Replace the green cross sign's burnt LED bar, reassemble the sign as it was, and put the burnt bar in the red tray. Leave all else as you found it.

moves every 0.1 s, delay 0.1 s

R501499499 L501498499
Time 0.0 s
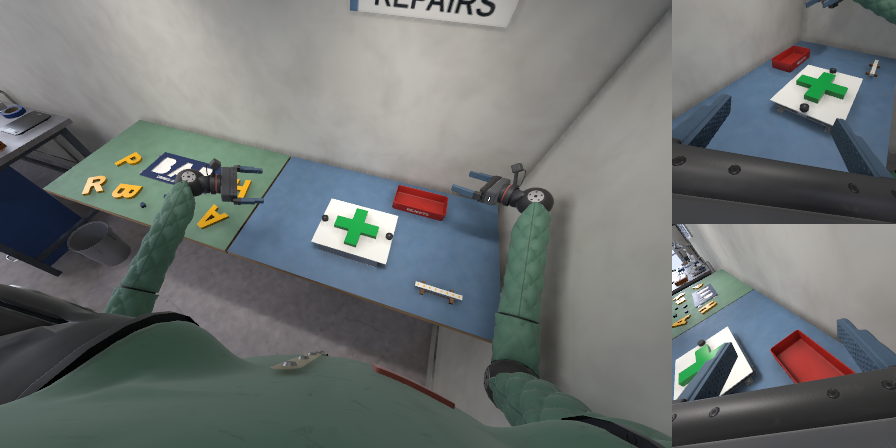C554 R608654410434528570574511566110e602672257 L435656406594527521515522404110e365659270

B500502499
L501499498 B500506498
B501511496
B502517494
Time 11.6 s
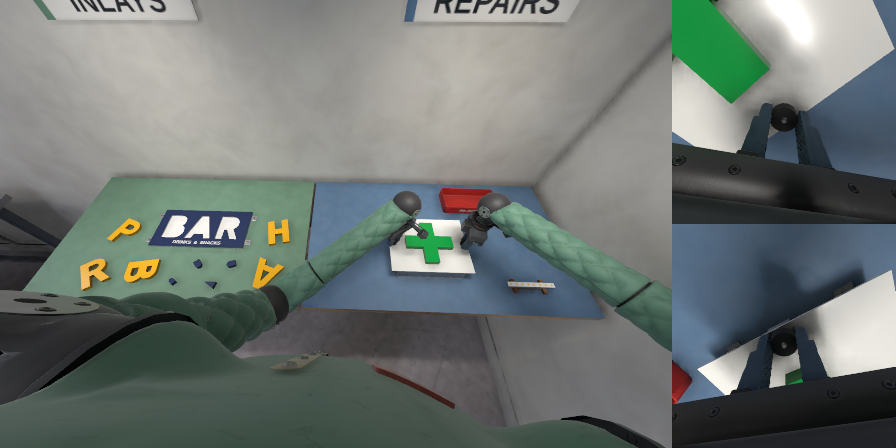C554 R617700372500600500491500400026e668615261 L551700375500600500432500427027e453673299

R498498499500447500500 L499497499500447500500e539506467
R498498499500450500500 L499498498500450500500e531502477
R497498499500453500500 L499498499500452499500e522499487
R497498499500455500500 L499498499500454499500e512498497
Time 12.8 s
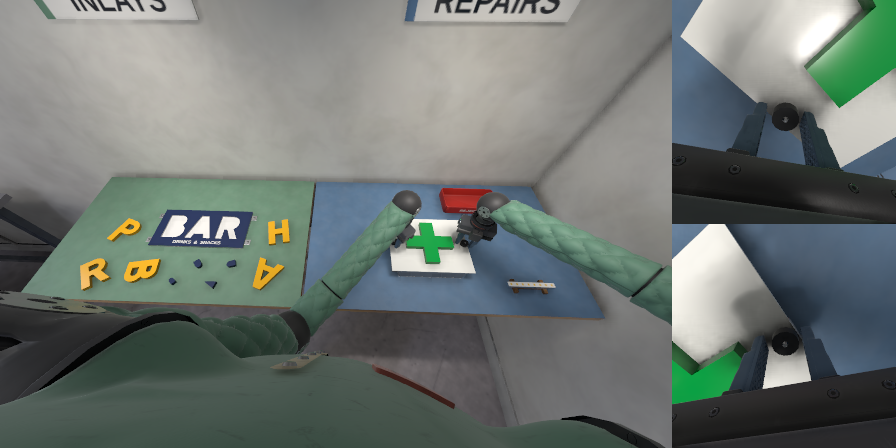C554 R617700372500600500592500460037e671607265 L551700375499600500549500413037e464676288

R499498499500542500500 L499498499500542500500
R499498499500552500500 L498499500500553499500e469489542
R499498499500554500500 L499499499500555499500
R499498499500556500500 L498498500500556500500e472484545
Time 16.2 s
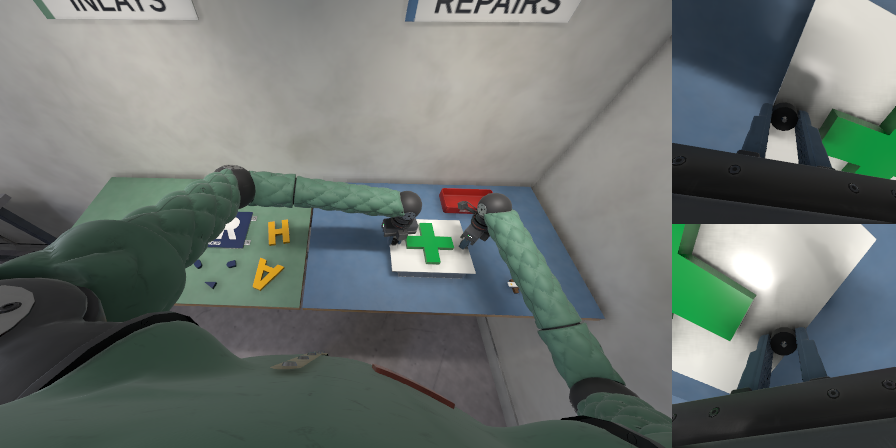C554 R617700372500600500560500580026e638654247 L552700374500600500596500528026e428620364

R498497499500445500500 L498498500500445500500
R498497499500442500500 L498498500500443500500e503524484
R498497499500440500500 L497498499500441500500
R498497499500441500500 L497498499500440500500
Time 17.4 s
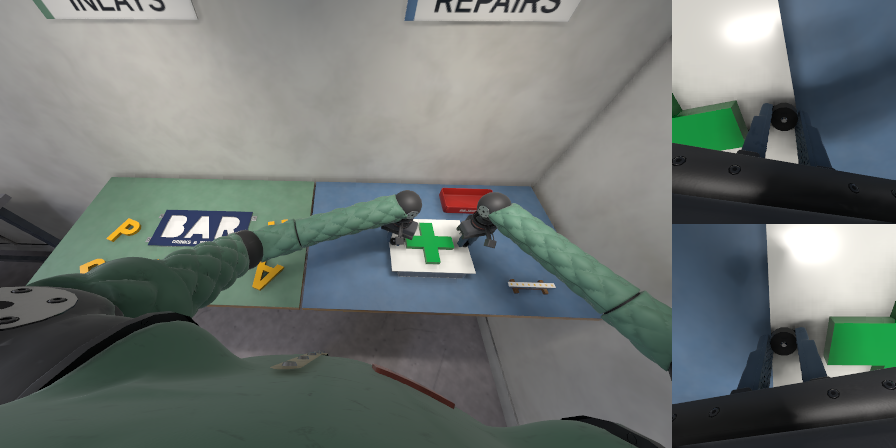C554 R617700372500600500408500460026e664623256 L551700374500600500403500524026e431654333

R498497499500444500500 L498498498500443499500
R498497499500445500500 L498498498500445499500
R498497499500445500500 L498498498500445500500
R499497499500444500500 L498498498500444500500e528520467
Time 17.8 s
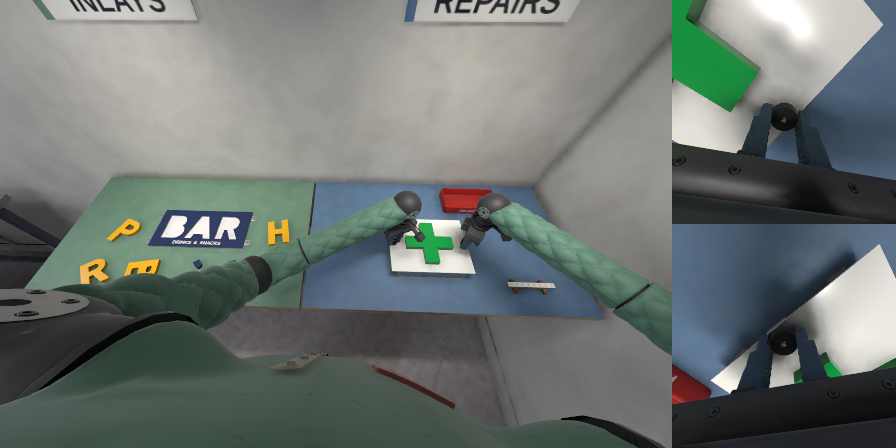C554 R617700372500600500469500405026e668616259 L551700374500600501418500443026e439665318

R499497499500444500500 L498498498500444499500
R499497500500445500500 L498498499500445499500
R498497500500444500500 L498498499500444500500e536513464
R499497499499446500500 L499498499500446500500
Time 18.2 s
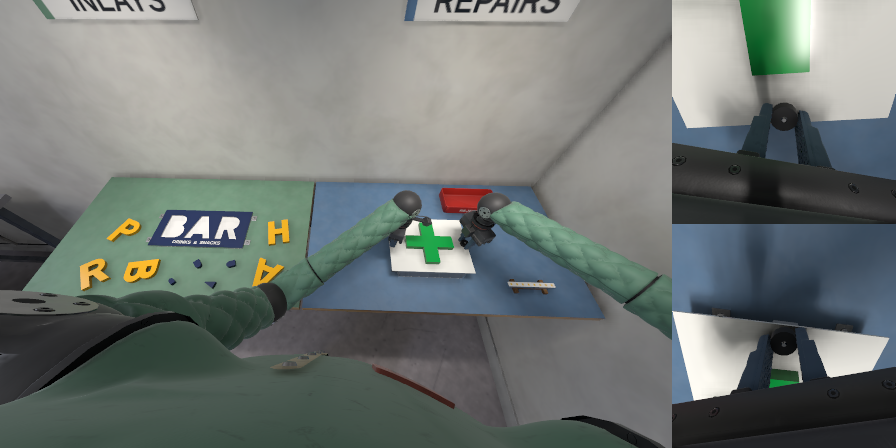C554 R617700372500600500551501414026e670611262 L551700375499600501488500401026e451673302

R499497499499451500500 L499498499500451499500e535506470
R499497500500461500500 L499498499500461499500e534503473
R498497500500473499500 L498498499500473500500
R499497500500484499511 L498498499500483500511
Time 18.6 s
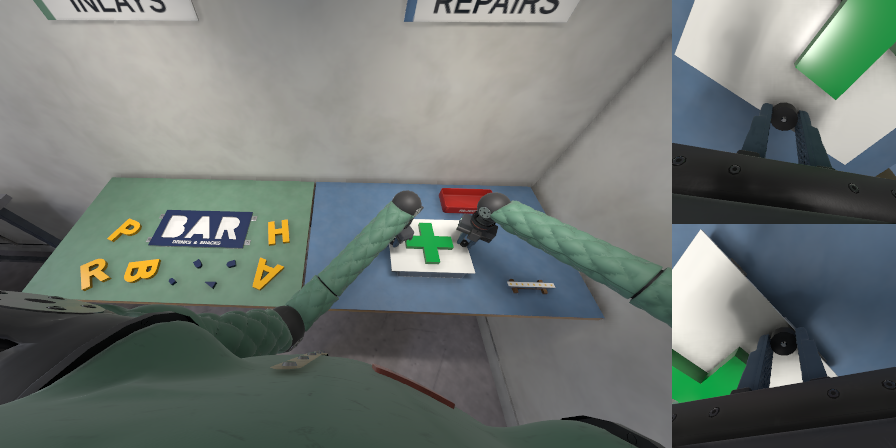C554 R617700372500600500591500458026e671607265 L551700375499600500546501411026e463676288

R498497500500494500500
hold
R499498499
R500498499500512499500 L500499499500512500500
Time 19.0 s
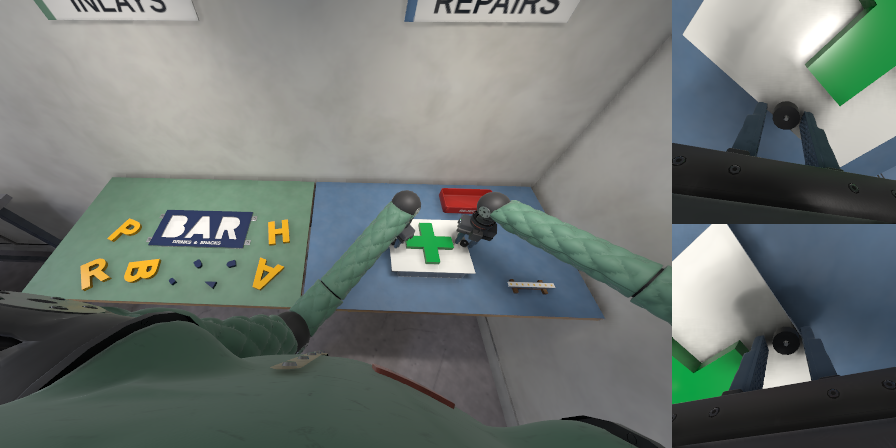C554 R617700372500600500593500463037e672607265 L551700375500600500552500414037e464676287

R500499499500532499500e496506502 L501498499500532500500
R499499499500547500500 L500498499500547500500
R499498499500553500500 L499499500499553499500
R499498499500555500500 L499499500499555499500e471487543
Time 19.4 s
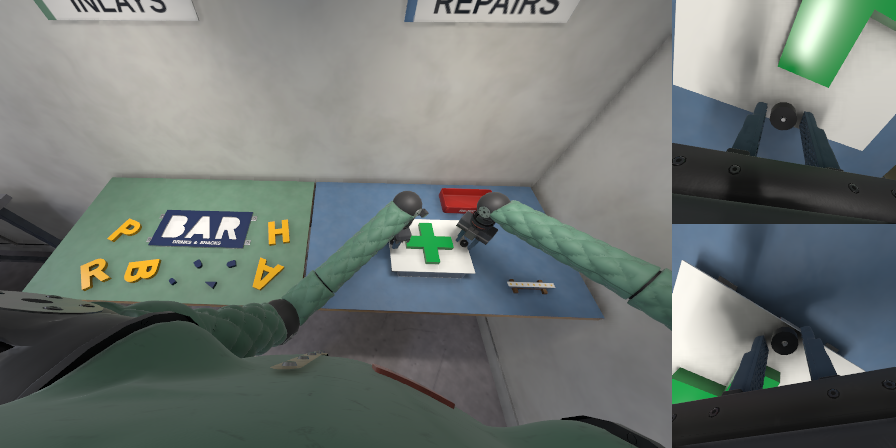C554 R617700372500600500554500416037e670610263 L551700374499600500493500400037e454674299

R499498499500557500500 L499498500500557499500
R499499499500556500500 L498498499500557500500
R499499499500556500500 L499498499499557500500e478478543
R499498499500555500500 L499498499499555500500
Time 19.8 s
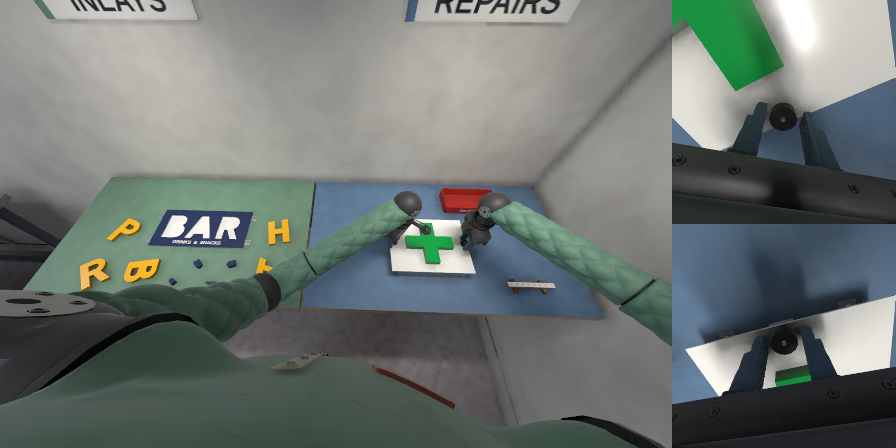C554 R617700372499600500473500404037e668616260 L552700374499600501420500440037e441666316

R499498499500557499500 L499498500499557499500
R499498499500557499500 L500499499499557499500e485474539
R499498499500556500500 L499498499500556500500
R498498499500555500500e489516499 L499498499500555500500
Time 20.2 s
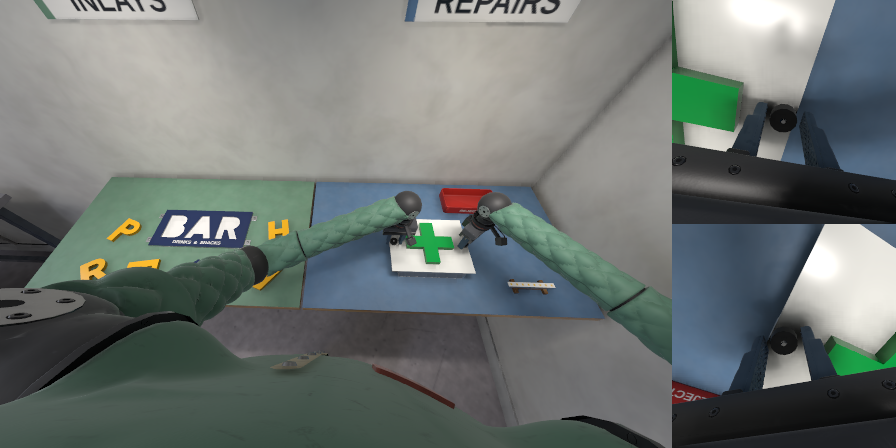C554 R617699372500600500410500457037e665623256 L552700374500600501402499521037e433656332

R499499499500557500500 L499498500499556500500
R500499499500556500500 L499498500499555500500
R499499499500556500500 L499498499499557499500
R499498499500558499500 L499498499499559499500
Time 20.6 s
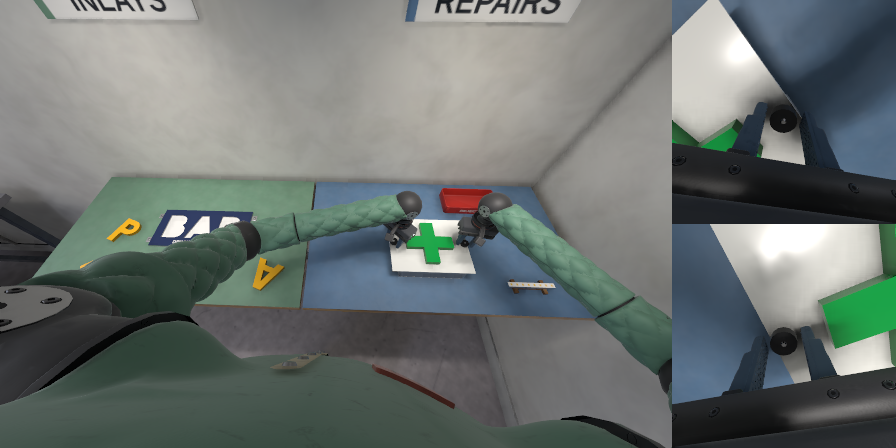C554 R617700372499600500409499541037e660631253 L552700374500600500452500588037e428644345

R498498499500559499500 L499498499500559500500e501470529
R498498499500558500500 L499498500500558500500
R499498500500559500500e478524499 L499498500500558500500
R500499500500558499500 L499498499500558500500
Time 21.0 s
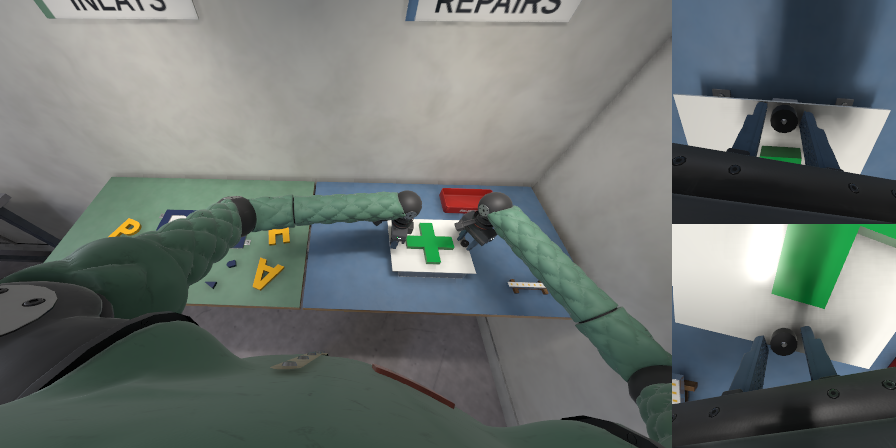C554 R617699372499600500476500597037e652641250 L552700374500600500539500592037e427631356

R499499499500558499500 L499498499499558500500
R498499498500558499500 L499499499499557500500
R498498499500556499500e469525501 L499499499500556500500
R498498500500549500480 L499498499500550500480
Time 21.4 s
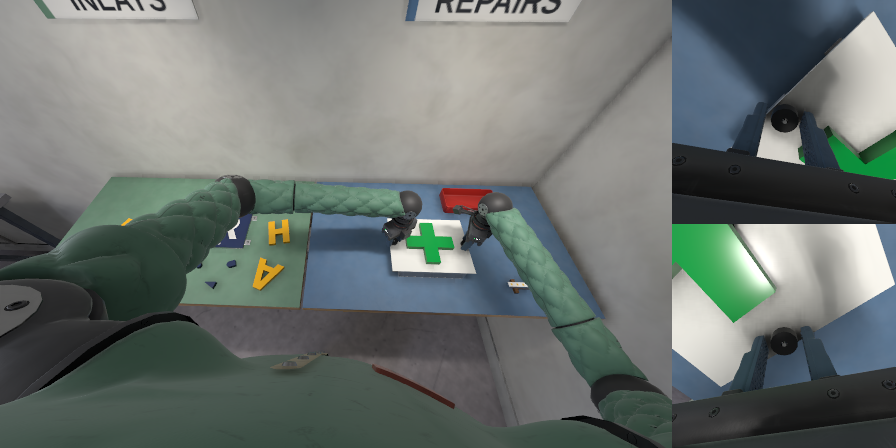C554 R617700372500600500559501581037e640653247 L552700374499600500596500529037e428620364

R499498500501530500500 L499498499500530500500
R499499499500512499500 L499498499500512499500
hold
hold
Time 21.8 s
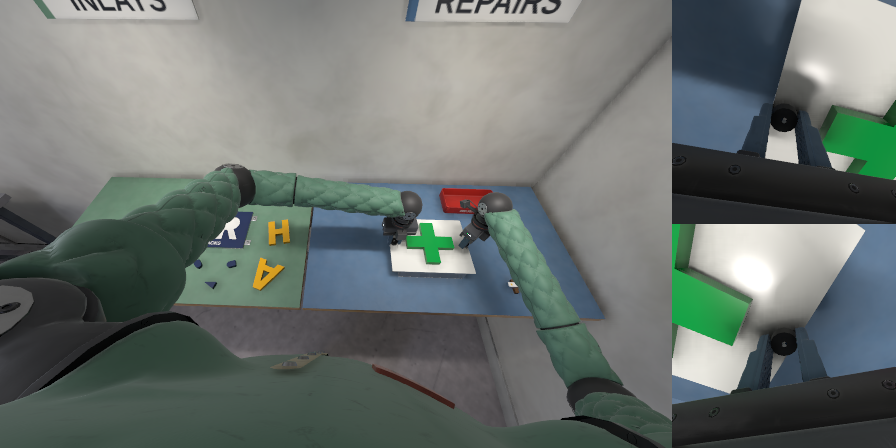C554 R617700372500600500579500561026e635657247 L552700374500600500600500501026e429617366

hold
R499499499500482500500 L498499499499482500500
R499499499500463500500 L498499499499463500500
R499499499500452500500e528475509 L498499499500452500500
R499499499500445500500 L498499499500445500500
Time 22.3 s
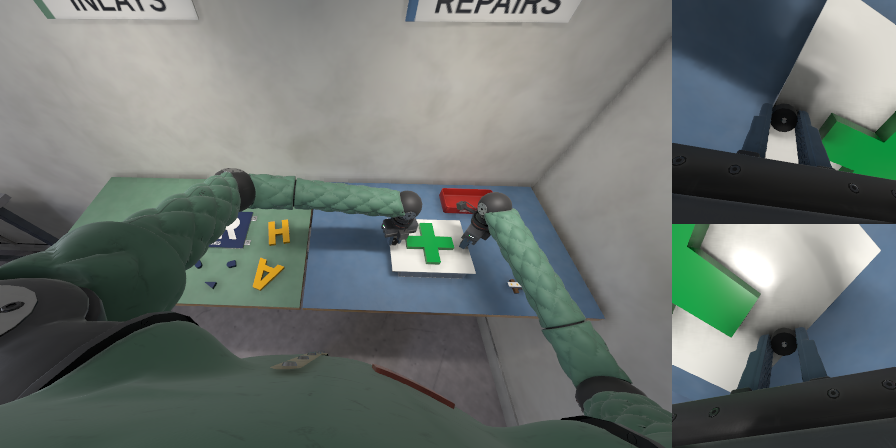C554 R617700372500600500552500585026e643650248 L552700374500600500593500536026e428623362

R500499499500442500500 L498499499500441500500e502525483
R500498499500441500500 L498499499500441500500
R500498499501439500500 L498498499500440500500
R500498500501439500500 L498498499500439500500
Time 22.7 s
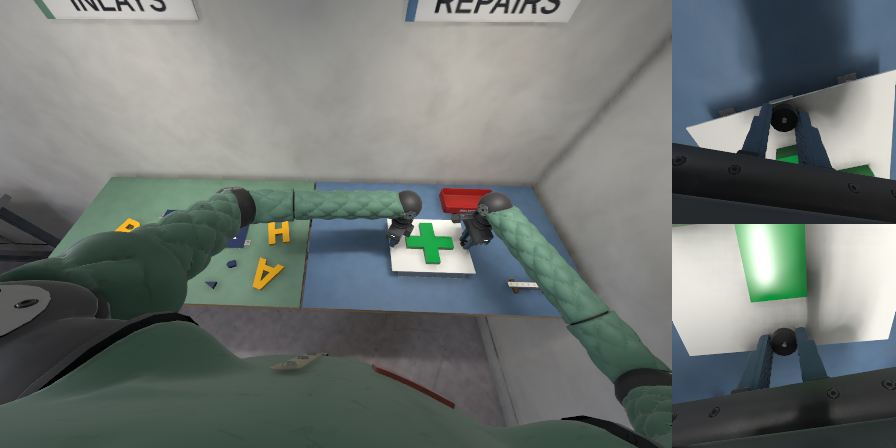C554 R617699372499600500469500595026e654639251 L552700374500600500533500594026e427634354

R499498500501440499500 L498498499500439500500
R499498500501440499500e515477514 L498498499500440500500
R499498500501441500500 L498498499500441500500
R499498500500442500500 L498498499500442500500e512525474
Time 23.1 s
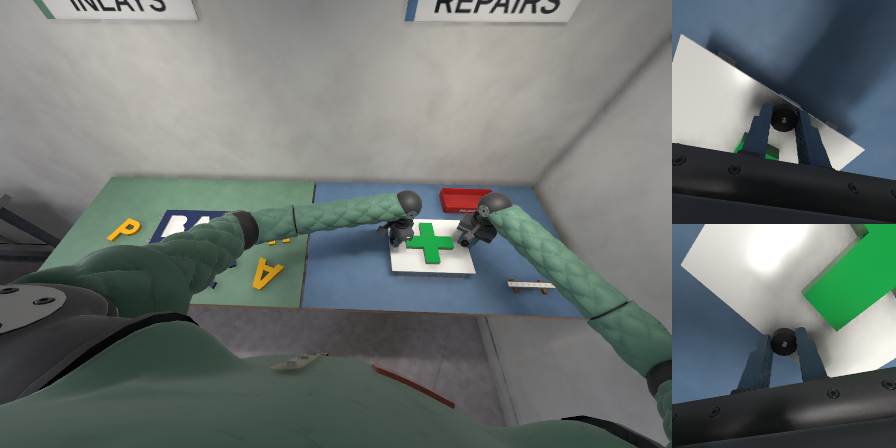C554 R617699372500600500406500535026e661629254 L552700374500600500447500585026e429646342

R499498500500444500500 L498498499500444499500
R498498501500443500500 L498498499500443499500
R498498501501443500500 L498498499500442500500
R498498500501442500500 L498498499500442500500e521524469
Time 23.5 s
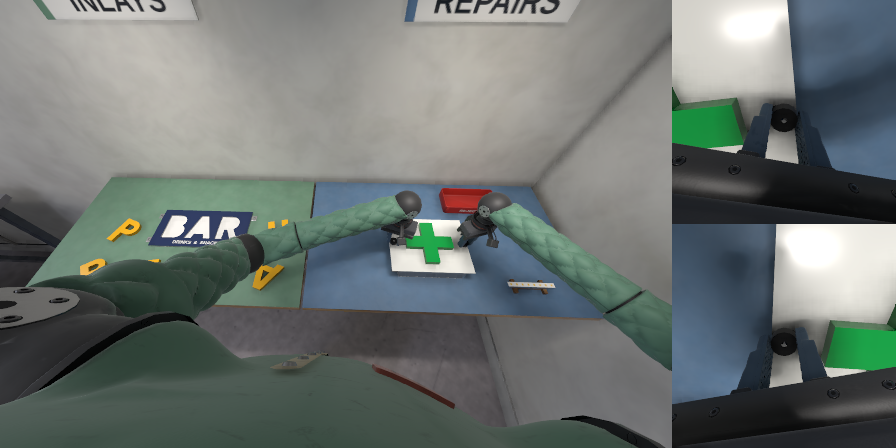C554 R617700372500600499412500453026e666621257 L551700374500600500401500516026e433658329

R498498500500443500500 L498498499500444500500
R498498500500443500500 L498498499500443499500
R497498500500443500500 L498498499500442499500e528520464
R497498500500443500500 L498498499500443500500
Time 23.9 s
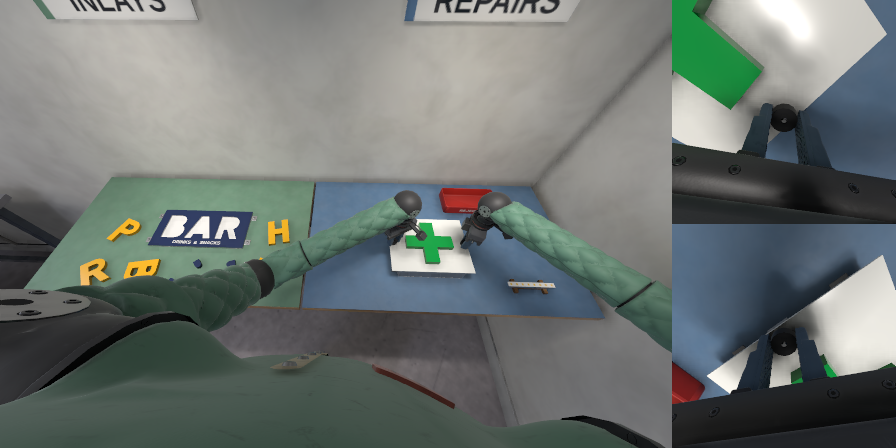C554 R617699372500600500478500402026e668615261 L551700374500600500423500436026e442667314

R497498500500444500500 L498498499500444500500
R497498499500444500500e503487511 L498498499500444499500e536513463
R497498499500445501500 L498498499500445499500
R497498499500450500500 L498498499500449500500e535507469
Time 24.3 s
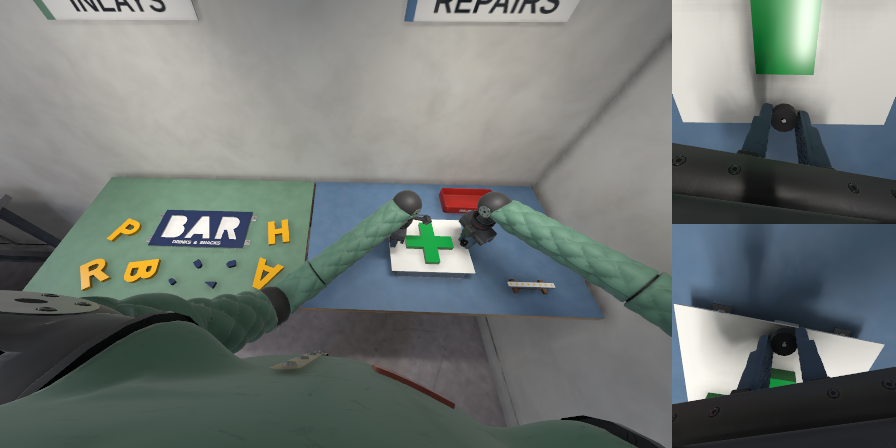C554 R617699372500600500558500418026e671609264 L551700375500600500496500400026e455674297

R498498499500459500500 L498498499500459500500e534504473
R498498499500470500500 L498498499500470500500
R498498499500482500511 L498498499500482500511e515499493
R498498499500492500500 L497498499500492500500
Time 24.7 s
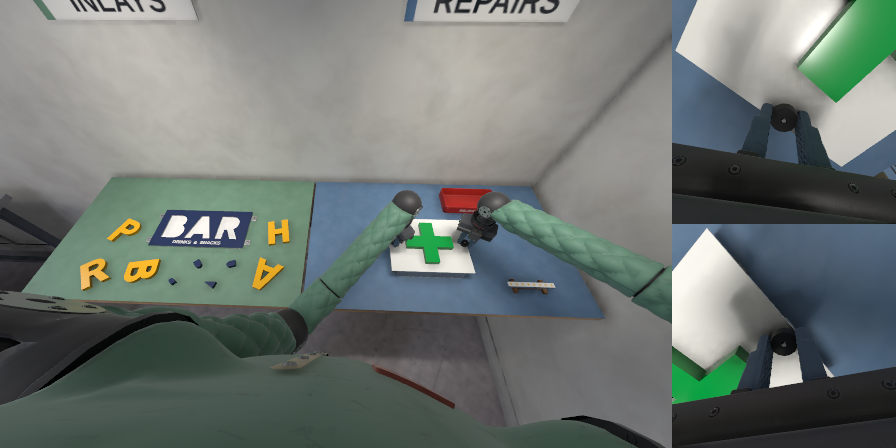C554 R617699372500600500591500459026e671606265 L551700375500600500548500412026e464676287

hold
hold
hold
hold
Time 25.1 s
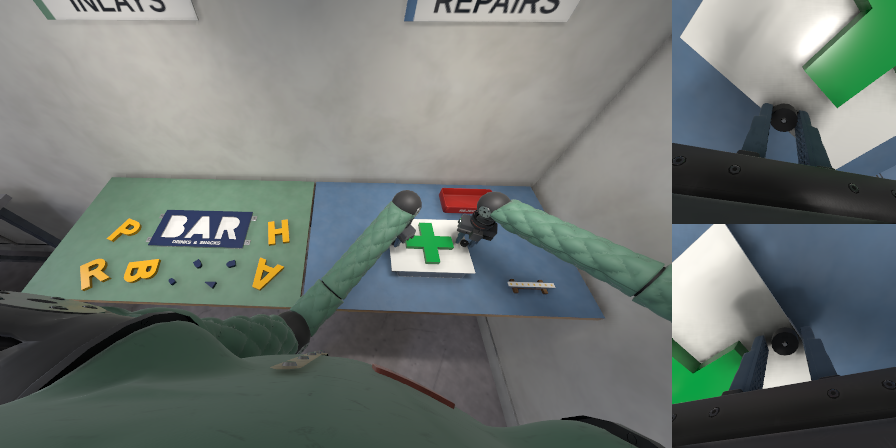C554 R616699372500600500593500463037e672606265 L551700374500600500552500414026e464676287

hold
L499499499
R499499499500510500500 L500499499500510500500
R499499499500530500500 L500499499500530500500e483495526
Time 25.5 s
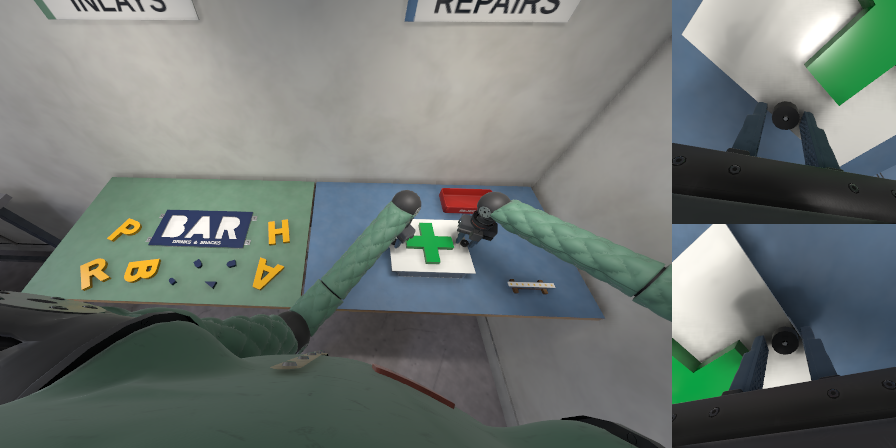C554 R617699372500600500592500461037e672606265 L551700375500600500550500413037e464676288

R499499499500546500500 L499499500500546500500
R499498500500552500500 L498498501500552499500e470489542
R499498499500555500500 L499498500499555499500
R499498499500556500500 L499498499499556500500e473482545
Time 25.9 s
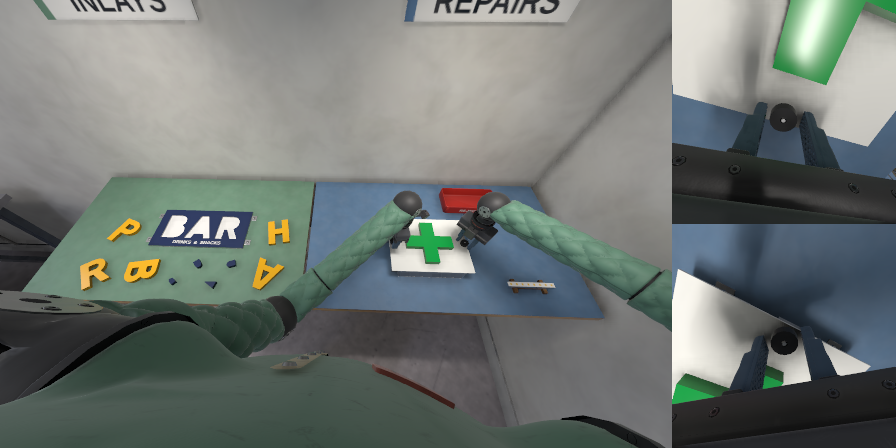C554 R617699372500600500547500412037e670611262 L551700375500600500484500401037e450672304

R499499499500556500500 L499498499500557500500
R499499499500557500500 L499498499500558499500
R499498499500556500500e492514499 L499499499499557499500e480477541
R499498499500556500500 L499498499499556500500
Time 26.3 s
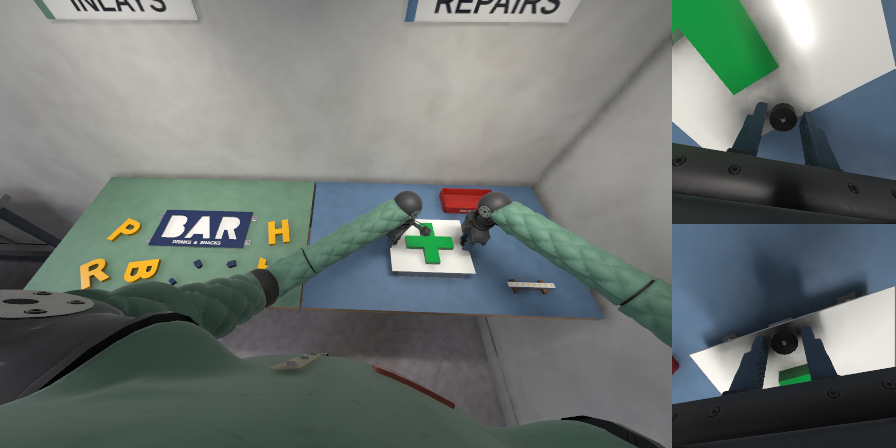C554 R617700372500600500464500407037e668617259 L552700374500600501415500448037e438664321

R499498499500556500500 L499498500499556500500
R499499499500555499500 L499498499499555499500
R499499499500556499500 L498498500499555499500e490472535
R498499499500556500500 L499498499500555500500
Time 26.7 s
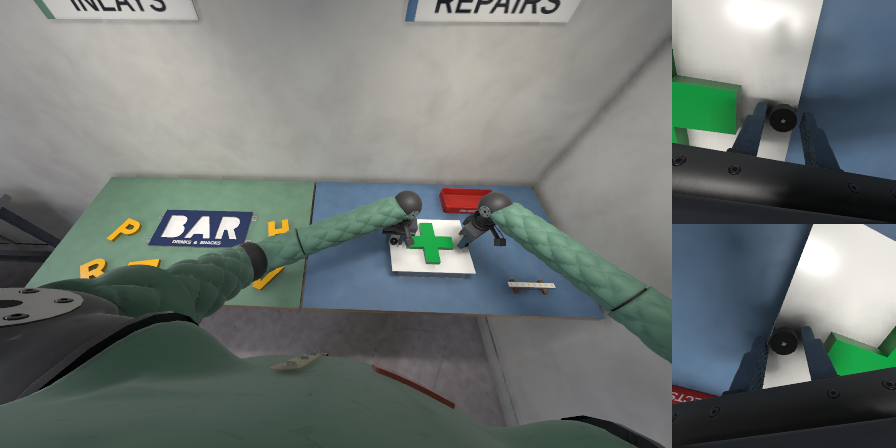C554 R617700372500600500406500466037e664624256 L552700374500600500405500530037e431653336

R499498499500556500500 L499498500500556500500
R499498499500557500500 L499498499499558500500
R499498499500558500500e484520499 L499498499499558500500
R499499499500559500500 L499498499500558499500
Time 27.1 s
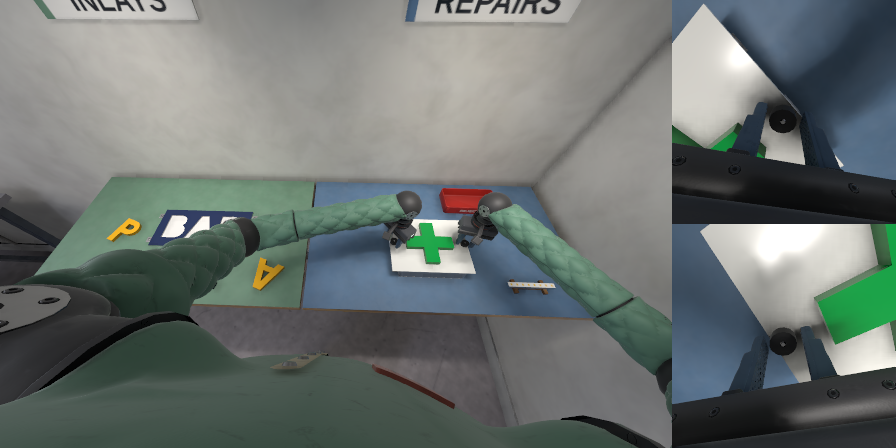C554 R617700372499600500413500549037e659632253 L552700374500600500460500592037e428641348

R499499499500559499500 L499498500500559499500
R498499499500558499500 L499498499500559500500e504471525
R498498499500559500500 L499498499500559500500
R499498499500558500500 L499498500499558500500
